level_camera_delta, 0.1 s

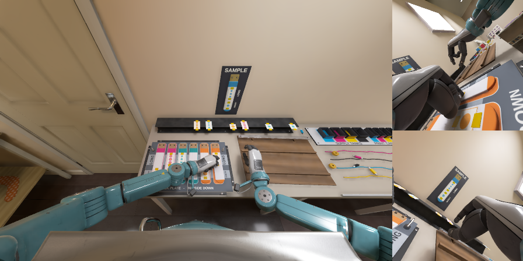R 236 542 326, 0 64 77, 12 -76 64, 9, tips 15 30 125, 15 64 125, 7 44 74. L 100 610 290, 51 81 30, -70 59 -40, 0, tips 21 -44 80, 17 -49 125, 6 -44 75. Base. Head 0 50. Camera 628, 0 77 64, 100 0 0

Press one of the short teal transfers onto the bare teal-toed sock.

R500500500500500500501t500500500i500500500m500500500 L498504500500500501500t500500500i500502499m500500500 B500500500 E500500
